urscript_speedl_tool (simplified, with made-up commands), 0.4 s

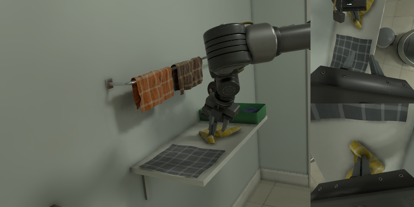R 192 488 1356, -20 97 13, -89 -24 39, 2. L 186 378 1141, -12 84 53, 75 43 -51, 42. Base. Camera 1339, -3 23 97, 99 12 0

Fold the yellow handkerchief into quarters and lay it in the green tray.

right: speedl(in_tool([0.000, 0.002, -0.004, 0.00, 0.00, 0.00]), a=5)
right: rq_move(176)
left: speedl(in_tool([0.006, -0.009, 0.011, -0.05, -0.02, -0.01]), a=5)
left: rq_move(157)
set_base([0.000, 0.000, 0.000])
